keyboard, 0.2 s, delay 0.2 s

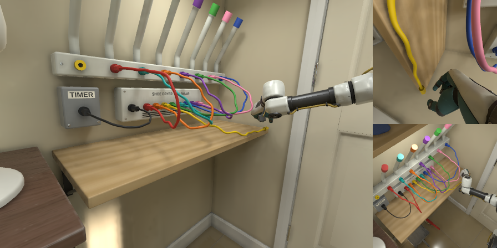R 385 146 837, 67 60 45, -60 8 80, 14, tips 15 26 124, 15 67 125, 6 43 74, -10 40 66, -22 39 60. Base. Camera 979, 1 20 98, 100 -3 0

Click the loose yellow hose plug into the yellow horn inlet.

> f1 x1
